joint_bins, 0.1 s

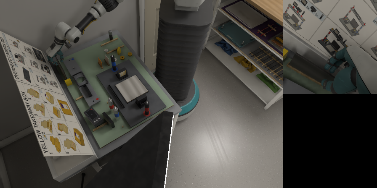R joints 8 58 55 41 -45 28, 362 -758 917, 0 0 -100, 65 -76 0, 21, tips 15 29 125, 23 65 126, 6 65 126, -10 40 66, -22 39 59. Torso joints 448. Base. Camera 1155 -107 1948, -52 -8 -85, -14 99 -1

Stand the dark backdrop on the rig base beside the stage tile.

128 128 128 128 128 128 35 128 133 128 128 123 128 128 123 128 128 128 128 128 128 128 128 128 128 128
